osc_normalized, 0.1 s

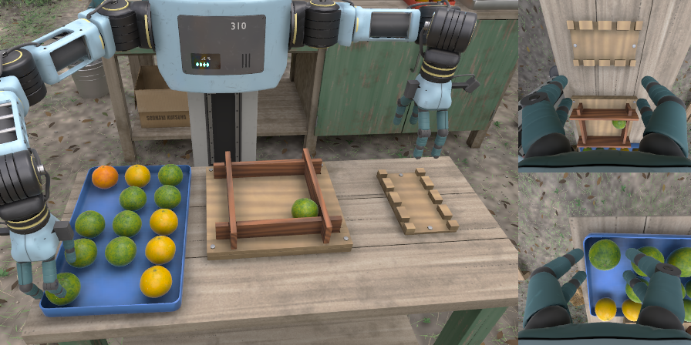R 585 -309 78, 0 0 -100, -100 -1 0, 56, tips 19 -36 131, 19 36 131, -19 36 131, -19 -36 131. L 379 388 201, 0 0 -100, 100 1 0, 100, tips 19 58 131, 19 -58 131, -19 -58 131, -19 58 131. Base. Camera 1055 -17 692, -76 9 -65, 10 99 3

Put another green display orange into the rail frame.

[0.000, 0.008, -0.044, 0.000, 0.000, 0.000, 0.17, 0.000, 0.000, 0.000, 0.000, 0.000, 0.000, 0.000, 0.000, 0.000, 0.000, 0.000, 0.000, 0.000, 0.000, 0.000, 0.000, 0.000, 0.000, -0.78, 0.000, 0.000, 0.000, 0.000, 0.000, 0.000, 0.000, 0.000, 0.000, 0.000, 0.000, 0.000, 0.000, 0.000, 0.000]
